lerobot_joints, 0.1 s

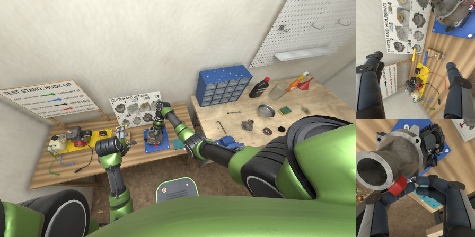R joints -22 27 59 39 -106 64, 526 41 992, -3 6 -100, 79 -62 -6, 0, tips 0 -9 130, 12 8 130, -12 7 130. L joints 4 -18 136 0 -108 0, 447 248 1147, 76 5 -64, -64 -5 -76, 126, tips 0 75 145, 12 -74 147, -12 -74 147. Torso joints 842. Base. Head -12 58. Camera 100 -13 1834, 52 -11 -85, -21 -98 0
{"right_j1.pos": -22.0, "right_j2.pos": 27.3, "right_j3.pos": 59.4, "right_j4.pos": 39.1, "right_j5.pos": -106.1, "right_j6.pos": 64.1, "right_grip.pos": 0, "right_thumb_x.pos": 0.0, "right_thumb_y.pos": -9.3, "right_thumb_z.pos": 129.5, "right_index_x.pos": 11.5, "right_index_y.pos": 8.5, "right_index_z.pos": 130.2, "right_middle_x.pos": -11.5, "right_middle_y.pos": 7.2, "right_middle_z.pos": 129.6, "left_j1.pos": 4.3, "left_j2.pos": -17.8, "left_j3.pos": 136.3, "left_j4.pos": 0.1, "left_j5.pos": -108.4, "left_j6.pos": -0.3, "left_grip.pos": 100, "left_thumb_x.pos": 0.0, "left_thumb_y.pos": 75.2, "left_thumb_z.pos": 145.4, "left_index_x.pos": 11.5, "left_index_y.pos": -74.1, "left_index_z.pos": 146.5, "left_middle_x.pos": -11.5, "left_middle_y.pos": -74.1, "left_middle_z.pos": 146.5, "t1.pos": 842.3, "forward.pos": 0.0, "left.pos": 0.0, "turn_left.pos": 0.0, "pan.pos": -11.9, "tilt.pos": 58.1}

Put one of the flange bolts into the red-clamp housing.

{"right_j1.pos": -21.8, "right_j2.pos": 28.1, "right_j3.pos": 57.3, "right_j4.pos": 39.4, "right_j5.pos": -105.8, "right_j6.pos": 63.5, "right_grip.pos": 0, "right_thumb_x.pos": 0.0, "right_thumb_y.pos": -7.5, "right_thumb_z.pos": 128.2, "right_index_x.pos": 11.5, "right_index_y.pos": 5.6, "right_index_z.pos": 128.5, "right_middle_x.pos": -11.5, "right_middle_y.pos": 7.0, "right_middle_z.pos": 129.5, "left_j1.pos": 4.3, "left_j2.pos": -17.8, "left_j3.pos": 136.3, "left_j4.pos": 0.1, "left_j5.pos": -108.4, "left_j6.pos": -0.3, "left_grip.pos": 100, "left_thumb_x.pos": 0.0, "left_thumb_y.pos": 75.2, "left_thumb_z.pos": 145.4, "left_index_x.pos": 11.5, "left_index_y.pos": -74.1, "left_index_z.pos": 146.5, "left_middle_x.pos": -11.5, "left_middle_y.pos": -74.1, "left_middle_z.pos": 146.5, "t1.pos": 842.3, "forward.pos": -0.1, "left.pos": -0.1, "turn_left.pos": 0.0, "pan.pos": -11.9, "tilt.pos": 58.1}
